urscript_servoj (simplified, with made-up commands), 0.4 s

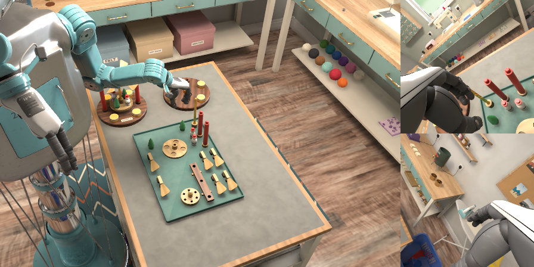R joints 112 29 -68 102 78 -109 73, 440 -115 615, 0 0 -100, 100 -8 0, 96, tips 15 -12 123, 21 106 124, 4 106 125. L joints -19 12 30 133 -12 -101 55, 226 494 205, 0 0 -100, -14 -99 0, 32, tips 15 -24 124, 24 -70 126, 7 -70 125. Torso joints 558. Base. Camera 966 -324 1208, -42 54 -73, 76 65 4
right: servoj([1.9487, 0.5022, -1.1941, 1.7827, 1.3539, -1.8986, 1.2671])
right: rq_move(0)
right: set_thumb([0.015, -0.012, 0.123])
right: set_index([0.021, 0.106, 0.124])
right: set_middle([0.004, 0.106, 0.125])
left: servoj([-0.3245, 0.2164, 0.5224, 2.3192, -0.2063, -1.7673, 0.9686])
left: rq_move(170)
left: set_thumb([0.015, -0.024, 0.124])
left: set_index([0.024, -0.070, 0.126])
left: set_middle([0.007, -0.070, 0.125])
set_torso([0.558])
set_base([0.000, 0.000, 0.0000])

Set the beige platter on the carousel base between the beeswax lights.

right: servoj([1.9482, 0.5027, -1.1938, 1.7842, 1.3541, -1.8983, 1.2681])
left: servoj([-0.3516, 0.2148, 0.2205, 2.1616, -0.3470, -1.6502, 1.2453])
left: rq_move(171)
left: set_index([0.024, -0.071, 0.125])
set_base([0.000, 0.000, 0.0002])
